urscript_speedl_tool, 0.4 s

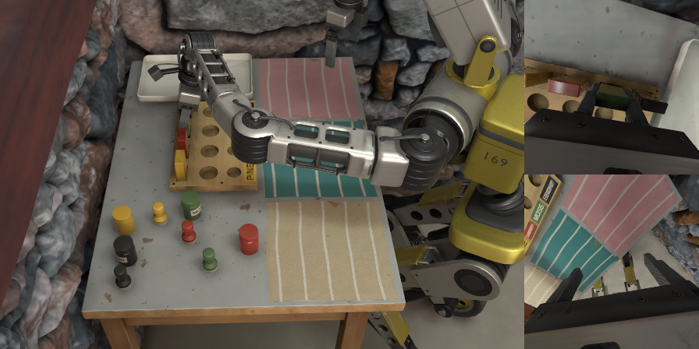R 184 807 1137, 0 100 0, 55 0 84, 110. L -191 940 1047, -26 97 -1, -3 0 100, 43. Base. Camera 1004, 0 74 68, 100 0 0

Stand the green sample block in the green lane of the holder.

speedl(in_tool([0.000, 0.000, 0.000, 0.00, 0.00, 0.00]), a=5) # right
rq_move(0) # right
speedl(in_tool([-0.004, -0.002, 0.015, 0.00, 0.00, 0.00]), a=5) # left
rq_move(185) # left
set_base([0.000, 0.000, 0.000])
